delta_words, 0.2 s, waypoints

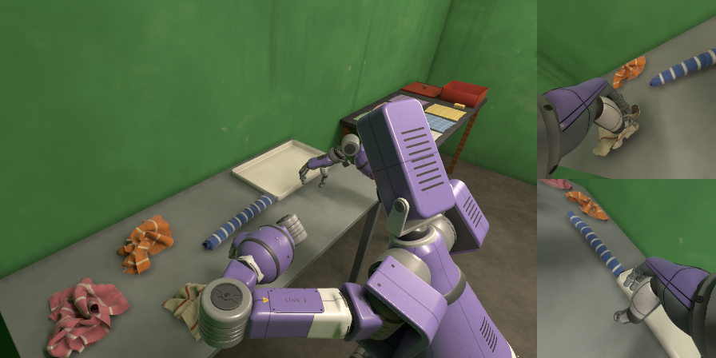R 213 734 1077, -8 100 1, -97 -8 23, 54, tips 15 12 124, 21 81 125, 4 81 125, -12 81 122. L -40 737 660, -14 99 6, 94 15 -32, 0, tips 16 -43 122, 21 -57 125, 4 -54 124, -12 -53 122. Base. Camera 1702, 3 56 83, 100 -5 0

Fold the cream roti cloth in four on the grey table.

R right 1 up 7 near 10 tipaway 1 ccw 6 tipleft 4t500500500i500500500m500500500 L right 1 up 34 away 19 tipaway 3 cw 4 tipleft 6t501490496i500508497m500501500r500500500 B500500500
